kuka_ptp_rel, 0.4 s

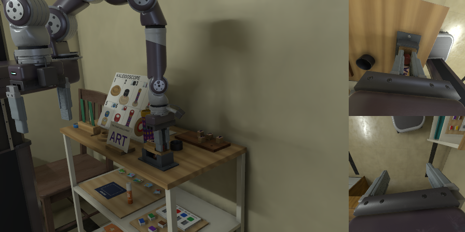R joints -23 15 26 116 0 22 24, 344 -65 290, 0 0 -100, 0 100 0, 94. L joints 36 48 44 89 10 -2 121, 311 371 72, 1 1 -100, -23 -97 -1, 19. Torso joints 879. Base. Camera 938 -407 459, -57 78 -27, 81 58 -5

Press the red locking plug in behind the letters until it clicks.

L: PTP_REL {A1 0.10, A2 0.37, A3 1.72, A4 -2.51, A5 -0.92, A6 0.70, A7 0.75}
L: GRIP(31.5)
